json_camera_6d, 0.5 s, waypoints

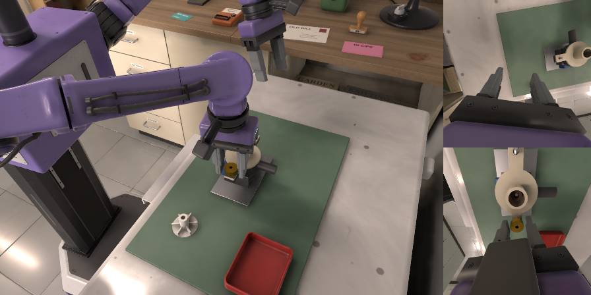R 19 39 638, 6 70 71, 96 17 -24, 36. L 116 -181 751, 28 83 48, -75 51 -43, 57. Camera 582, -5 -70 -71
{"right": {"position": [0.019, 0.039, 0.638], "rotation": [0.286, -0.697, 0.657, 0.956, 0.166, -0.241], "gripper": 0.036}, "left": {"position": [0.116, -0.181, 0.751], "rotation": [0.605, 0.238, -0.760, -0.745, 0.505, -0.435], "gripper": 0.057}}

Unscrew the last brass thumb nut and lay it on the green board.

{"right": {"position": [0.019, 0.039, 0.637], "rotation": [0.956, -0.242, 0.162, 0.287, 0.675, -0.680], "gripper": 0.036}, "left": {"position": [0.116, -0.181, 0.750], "rotation": [0.605, 0.238, -0.760, -0.746, 0.505, -0.435], "gripper": 0.057}}
